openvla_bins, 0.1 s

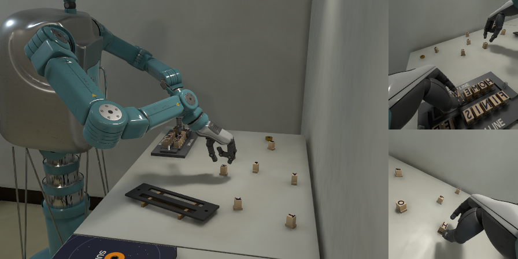R 87 92 1300, 10 83 54, 93 12 -35, 19, tips 15 23 124, 15 71 126, 7 44 74. L -36 8 1582, -22 97 -11, -97 -21 16, 6, tips 15 -31 124, 16 -58 126, 7 -45 63. Base. Camera 564, 0 -95 -32

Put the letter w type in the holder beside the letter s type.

128 128 128 128 128 128 50 128 128 128 128 128 128 128 128 128 127 130 128 135 130 121 0 128 128 128 128 128 128 128 128 128 128 128 128
